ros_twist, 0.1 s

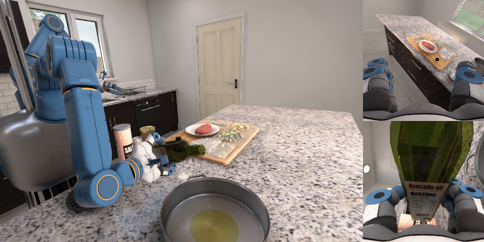R 109 -634 177, 99 10 -9, -6 -31 -95, 48, tips 0 -35 115, 15 36 117, -15 36 117. L 417 18 320, 60 -73 -32, -65 -68 33, 115, tips 0 72 116, 15 -71 117, -15 -71 117. Camera -247 -989 420, 76 59 -29, 59 -80 -7

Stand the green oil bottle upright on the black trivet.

right_twist: {linear: {x: -0.047, y: 0.089, z: 0.022}, angular: {x: -0.62, y: -0.05, z: 0.35}}
right_gripper: {position: 0.033}
right_thumb: {thumb_x: 0.000, thumb_y: 0.000, thumb_z: 0.000}
right_index: {index_x: 0.000, index_y: 0.000, index_z: 0.000}
right_middle: {middle_x: 0.000, middle_y: 0.000, middle_z: 0.000}
left_twist: {linear: {x: 0.000, y: 0.000, z: 0.000}, angular: {x: 0.00, y: 0.00, z: 0.00}}
left_gripper: {position: 0.115}
left_thumb: {thumb_x: 0.000, thumb_y: 0.000, thumb_z: 0.000}
left_index: {index_x: 0.000, index_y: 0.000, index_z: 0.000}
left_middle: {middle_x: 0.000, middle_y: 0.000, middle_z: 0.000}
